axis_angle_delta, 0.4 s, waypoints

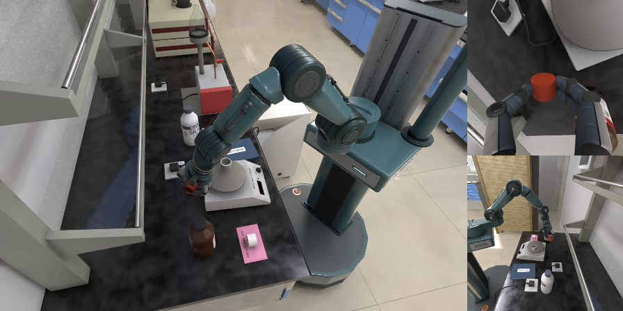R 555 -172 128, 15 -34 -93, -45 82 -37, 26, tips 0 -22 122, 10 18 123, -10 18 123. Camera 760 265 765, -43 -52 -73, -77 63 1

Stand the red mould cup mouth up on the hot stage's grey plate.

position: -2.5 0.3 1.1; rotation: -0.27 -0.40 -0.87 25.8; gripper: 1.2; thumb: 0.0 0.2 0.0; index: 0.0 -0.1 0.0; middle: 0.0 -0.1 0.0
